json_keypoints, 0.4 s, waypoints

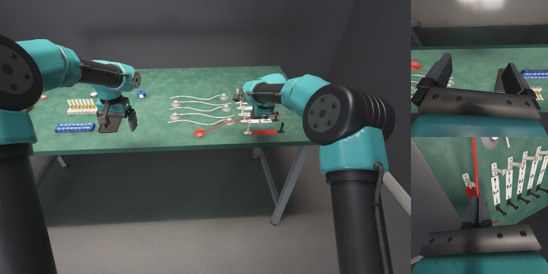R 836 -78 107, 39 15 -91, 90 15 41, 4. L 634 411 159, 0 0 -100, 0 100 0, 94. Camera 53 13 659, 74 11 -66, 15 -99 0
{"right": {"points": [788.8, -95.7, 215.8, 824.9, -79.8, 101.8, 846.5, -76.2, 111.7]}, "left": {"points": [633.4, 410.8, 278.5, 633.6, 467.6, 158.4, 633.5, 353.6, 158.6]}}

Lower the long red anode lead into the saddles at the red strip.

{"right": {"points": [791.7, -113.4, 205.7, 829.6, -97.2, 92.5, 847.6, -94.2, 100.7]}, "left": {"points": [633.5, 410.6, 278.7, 633.7, 467.4, 158.6, 633.5, 353.4, 158.7]}}
